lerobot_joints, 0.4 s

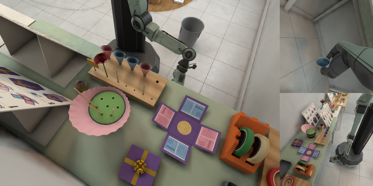R joints -59 12 76 -44 -85 45, 449 323 485, 4 -46 -88, 99 12 -2, 18, tips 20 30 148, 20 80 150, 8 54 76, -13 52 67. Torso joints 421. Camera 944 165 1369, -46 -2 -89, -11 99 4
{"j1.pos": -59.0, "j2.pos": 12.3, "j3.pos": 76.0, "j4.pos": -44.2, "j5.pos": -84.6, "j6.pos": 45.0, "grip.pos": 16, "thumb_x.pos": 20.0, "thumb_y.pos": 30.3, "thumb_z.pos": 148.2, "index_x.pos": 20.1, "index_y.pos": 80.3, "index_z.pos": 150.2, "middle_x.pos": 8.3, "middle_y.pos": 54.3, "middle_z.pos": 75.6, "ring_x.pos": -13.3, "ring_y.pos": 52.2, "ring_z.pos": 66.8, "t1.pos": 420.7}

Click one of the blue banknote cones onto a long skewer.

{"j1.pos": -59.0, "j2.pos": 12.4, "j3.pos": 75.5, "j4.pos": -44.3, "j5.pos": -84.3, "j6.pos": 45.3, "grip.pos": 3, "thumb_x.pos": 20.8, "thumb_y.pos": 38.2, "thumb_z.pos": 146.5, "index_x.pos": 21.5, "index_y.pos": 72.9, "index_z.pos": 147.9, "middle_x.pos": 8.3, "middle_y.pos": 53.5, "middle_z.pos": 76.3, "ring_x.pos": -13.3, "ring_y.pos": 52.3, "ring_z.pos": 66.9, "t1.pos": 430.4}
